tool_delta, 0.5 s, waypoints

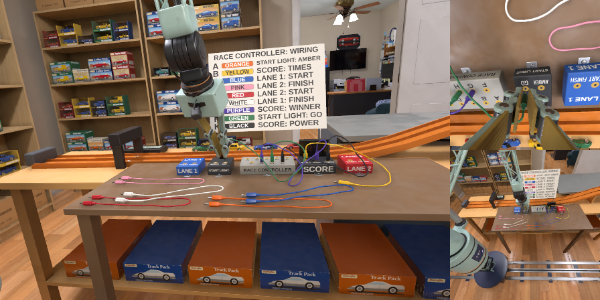R -26 217 851, 20 87 45, -92 0 40, 11. Base. Camera 303, -2 25 97, 100 7 0

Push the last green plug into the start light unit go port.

R510500516499502500489 B501500500
